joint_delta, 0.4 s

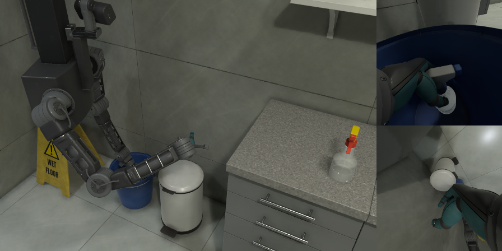R joints 34 20 -18 89 -99 95 -51, 561 -68 758, 4 100 -1, -15 0 -99, 23, tips 15 21 125, 15 73 125, 7 44 74, -10 41 66. L joints -12 13 -26 38 1 16 45, 209 224 142, -2 -36 -93, -99 -13 7, 55, tips 15 -10 124, 21 -80 125, 3 -81 125, -12 -77 122. Torso joints 107. Base. Camera 685 -1329 1759, -9 80 -59, 99 10 -1

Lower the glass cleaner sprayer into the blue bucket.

R499500500501500500500500t500500500m500499499r500500500 L478512504546502478500507t500504499i500498500m501498500r500494500 B500500500
